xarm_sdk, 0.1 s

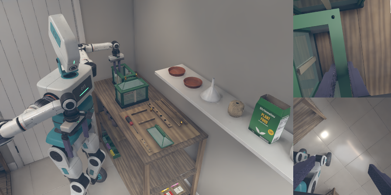R 320 -349 342, 0 0 -100, 0 -100 0, 128. L 40 690 178, 0 0 -100, -68 -74 0, 27. Base. Camera 888 -999 1159, -26 79 -56, 95 32 0
right.set_servo_cartesian([320.4, -348.6, 342.2, 180.0, 0.0, 0.0])
right.set_gripper_position(850)
left.set_servo_cartesian([39.9, 689.6, 177.7, -180.0, 0.1, -42.7])
left.set_gripper_position(178)
base.move(0.0, 0.0, 0.0)

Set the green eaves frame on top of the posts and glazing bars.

right.set_servo_cartesian([320.3, -348.9, 342.0, 180.0, 0.0, 0.0])
left.set_servo_cartesian([39.8, 689.5, 173.6, -179.6, 0.2, -42.7])
left.set_gripper_position(0)
